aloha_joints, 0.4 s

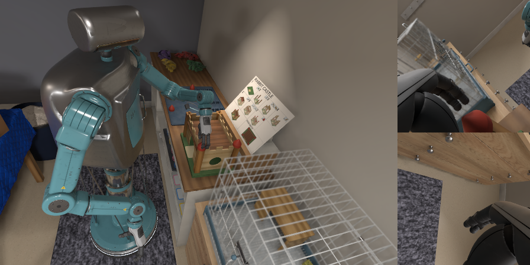R joints -22 22 -16 94 -15 -75 53, 156 -361 732, -53 -18 -83, 74 -57 -35, 96, tips 15 -12 123, 21 106 124, 4 106 125. L joints 43 21 -43 102 60 -80 -22, 434 32 1056, 1 -3 -100, -27 96 -3, 56, tips 15 -11 124, 22 -82 125, 4 -83 125. Torso joints 450. Base. Camera 320 -733 1774, 9 75 -65, 99 1 15
[0.747, 0.367, -0.748, 1.787, 1.048, -1.391, -0.377, 0.58, 0.015, -0.011, 0.124, 0.022, -0.082, 0.125, 0.004, -0.083, 0.125, -0.375, 0.388, -0.285, 1.638, -0.263, -1.316, 0.916, 1.00, 0.015, -0.012, 0.123, 0.021, 0.106, 0.124, 0.004, 0.106, 0.125, 0.450, 0.000, 0.000, 0.000]

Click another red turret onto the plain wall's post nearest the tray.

[0.842, 0.393, -0.683, 1.882, 1.093, -1.519, -0.215, 0.58, 0.015, -0.011, 0.124, 0.021, -0.082, 0.125, 0.004, -0.083, 0.125, -0.376, 0.388, -0.286, 1.639, -0.264, -1.317, 0.917, 1.00, 0.015, -0.012, 0.123, 0.021, 0.106, 0.124, 0.004, 0.106, 0.125, 0.450, 0.000, 0.000, 0.000]
